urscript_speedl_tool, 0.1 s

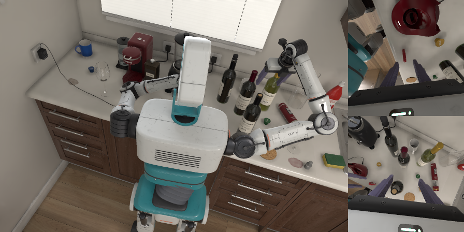R 515 775 953, -1 94 34, 100 0 2, 90. L 230 992 889, 45 88 -13, 30 -1 96, 51. Base. Camera 1114, 6 74 67, 100 -8 0

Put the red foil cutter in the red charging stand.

speedl(in_tool([0.000, 0.000, 0.000, 0.00, 0.00, 0.00]), a=5) # right
rq_move(76) # right
speedl(in_tool([-0.005, -0.016, 0.047, 0.08, 0.04, -0.03]), a=5) # left
rq_move(160) # left
set_base([0.000, 0.000, 0.00])
